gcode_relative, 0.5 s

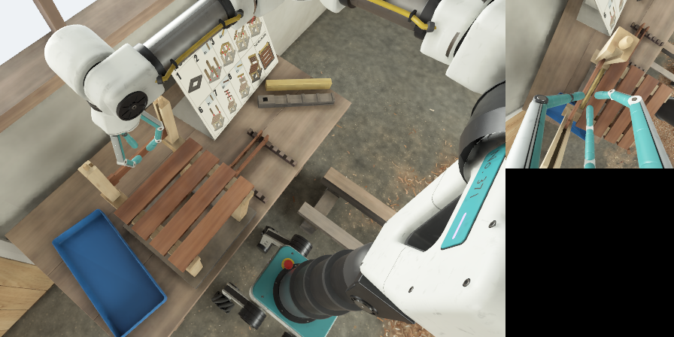R 530 65 299, 0 -4 -100, -100 2 -1, 24, tips 0 -18 199, 16 9 199, -16 9 199. Base. Camera 176 205 966, 18 -36 -92, -79 -60 8

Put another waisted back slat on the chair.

G91 G1 X-81.2 Y-72.1 Z-1.2 A0.8 B0.1 C0.4 S24.0
